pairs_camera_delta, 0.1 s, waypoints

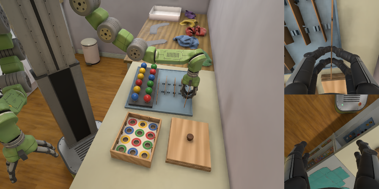R -404 257 660, 0 74 68, 77 -43 48, 126, tips 18 -74 147, 18 74 147, -18 74 147, -18 -74 147. L 271 2 1051, 0 74 67, 93 25 -27, 0, tips 18 5 145, 18 -6 146, -18 -6 146, -18 6 146. Base. Camera 784, 0 -74 -67

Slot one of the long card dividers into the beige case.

R: position x=+0 y=+0 z=+0 rotation rx=+0.0 ry=+0.1 rz=-0.1 | L: position x=-13 y=-25 z=-45 rotation rx=+0.1 ry=-0.4 rz=-0.3 thumb thumb_x=+0 thumb_y=-30 thumb_z=-22 index index_x=+0 index_y=+43 index_z=-35 middle middle_x=+0 middle_y=+43 middle_z=-36 ring ring_x=+0 ring_y=-43 ring_z=-35 | base forward=+1 left=+0 turn_left=+0.0
